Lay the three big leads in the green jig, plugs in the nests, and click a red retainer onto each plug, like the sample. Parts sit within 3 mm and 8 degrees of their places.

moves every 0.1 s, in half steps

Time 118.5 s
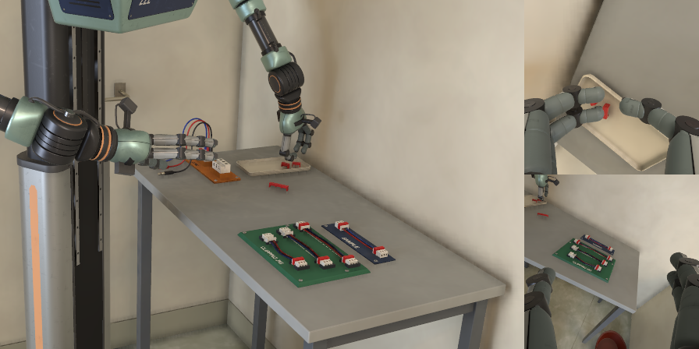C520 R473614578577529556563455437126t500425646i512574647m488574647e357560542 L532670758519595524451530418014t500517629i512485630m488485630e480548757

L500504556477456508500
L502506549477460508500
L502506540478466510500
L500508532477470512500
L500512523477474512500
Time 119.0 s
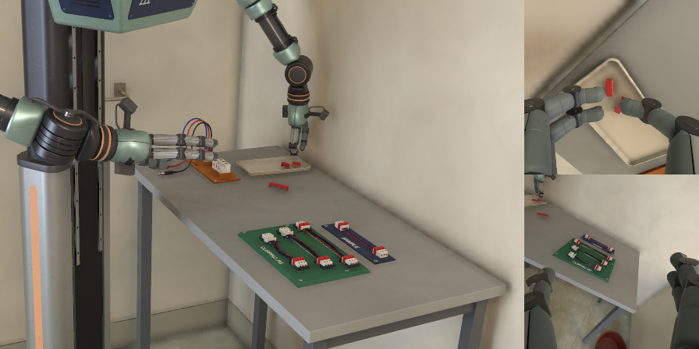C520 R473614578577529556563455437126t500425646i512574647m488574647e357560542 L533672770505600508479509403014t500517629i512485630m488485630e483549756

L500516516480482511500
L500514507486490508500
hold
L500500500
hold
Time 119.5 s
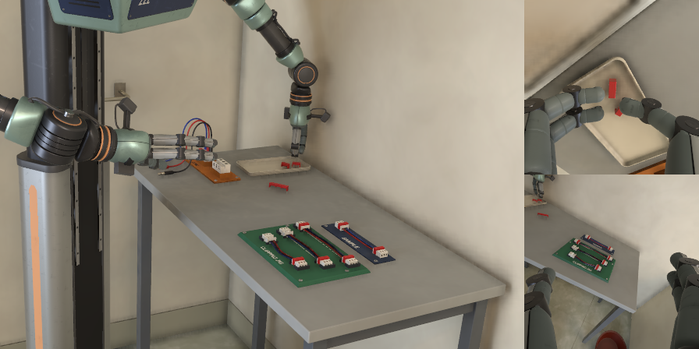C520 R473614578577529556563455437126t500425646i512574647m488574647e357560542 L533674771500600500485500401014t500517629i512485630m488485630e483557753

hold
hold
L502512497
L505524496499498502500
L504526498
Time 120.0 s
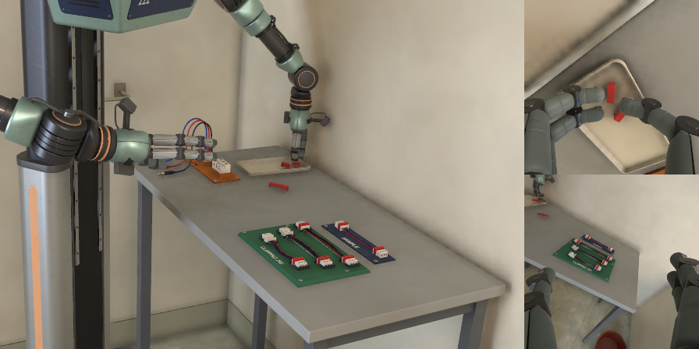C520 R473614578577529556563455437126t500425646i512574647m488574647e357560542 L533678771501600500486500401014t500517629i512485630m488485630e482561751

L503520499
L500516500
L501508498
Lt500495500i500505500m500505500
hold
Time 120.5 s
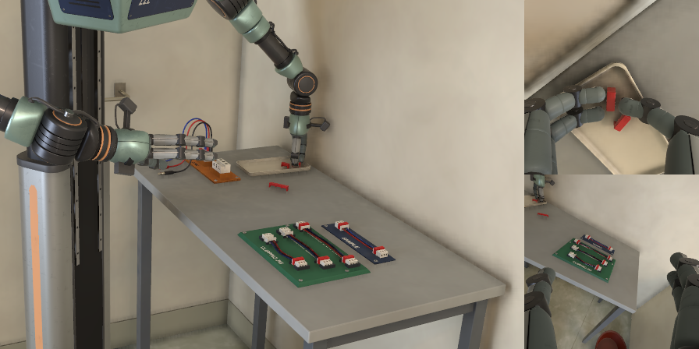C520 R473614578577529556563455437126t500425646i512574647m488574647e357560542 L533681771501600500485500401010t500515629i512487630m488487630e482565749

Lt500495500i500505500
Lt500496500i500505500m500505500
Lt500497500i500505500m500505500
Lt500501500i500501500m500501500
Lt500498498i500502498m500502498
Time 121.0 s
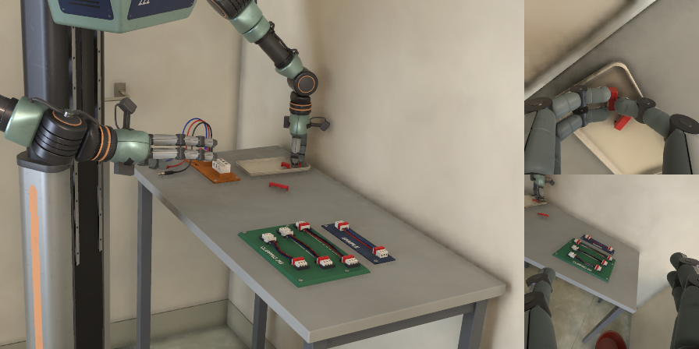C520 R473614578577529556563455437126t500425646i512574647m488574647e357560542 L533680771501600500485500401004t500512630i512491631m488491631e482565749

hold
Lt500496498i500503499m500502499
hold
Lt500496498m500503499
Lt500495497i500504498
